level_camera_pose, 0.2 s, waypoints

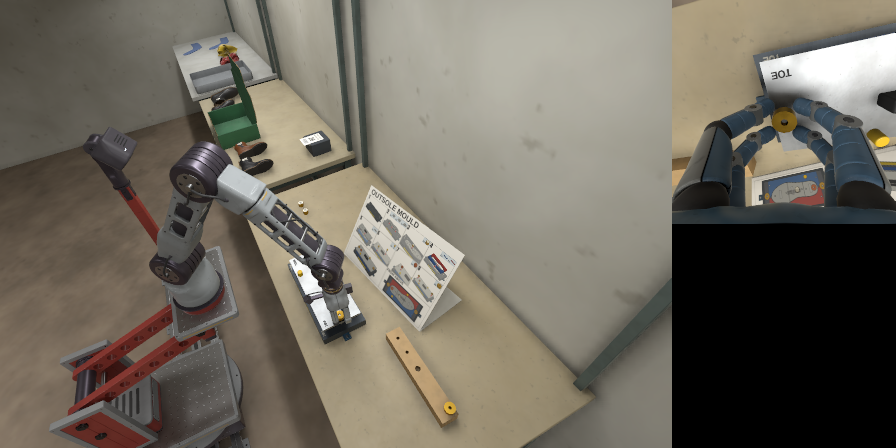R -94 953 575, 2 100 0, -26 1 97, 20, tips 19 -18 146, 18 18 146, -18 18 146, -18 -18 146. Base. Camera 1035, -8 69 72, 99 11 0
R476738394502600500474501597020t500500500i500500500m500500500r500500500 B500500500

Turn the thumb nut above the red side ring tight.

R476738394502600501429501571020
